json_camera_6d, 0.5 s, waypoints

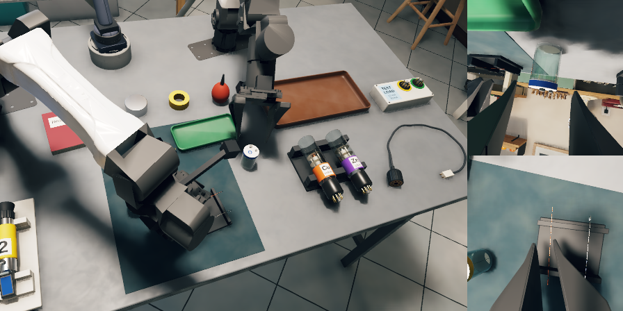R -55 68 677, 19 24 95, 70 65 -30, 18. L 39 -40 763, -8 100 3, 99 7 12, 57. Camera 649, 15 -57 -81
{"right": {"position": [-0.055, 0.068, 0.677], "rotation": [0.691, -0.721, 0.041, 0.697, 0.650, -0.303], "gripper": 0.018}, "left": {"position": [0.039, -0.040, 0.763], "rotation": [-0.121, -0.035, 0.992, 0.990, 0.072, 0.123], "gripper": 0.057}}

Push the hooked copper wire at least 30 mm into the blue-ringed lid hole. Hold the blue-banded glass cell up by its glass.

{"right": {"position": [-0.060, 0.079, 0.695], "rotation": [0.670, -0.741, 0.051, 0.716, 0.627, -0.307], "gripper": 0.018}, "left": {"position": [0.032, 0.000, 0.774], "rotation": [-0.132, -0.037, 0.991, 0.988, 0.069, 0.134], "gripper": 0.057}}
